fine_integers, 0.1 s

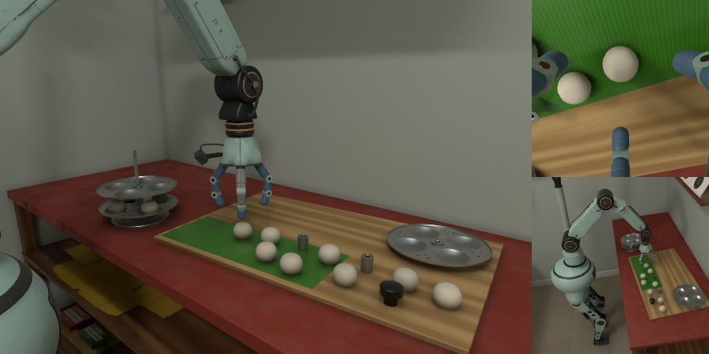R 496 -8 88, 0 0 -100, 71 70 -1, 95, tips 0 -55 146, 48 28 147, -48 28 147. Base. Camera -65 -573 362, 72 64 -26, 66 -75 -1
49598,-787,8836,-12130,-28962,80,9471,0,-5501,14631,4792,2800,14680,-4802,2794,14679,0,0,0

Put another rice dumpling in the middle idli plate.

49635,-780,8814,-12134,-28974,100,8832,0,-4801,14631,4292,2500,14680,-4302,2494,14679,2,0,0
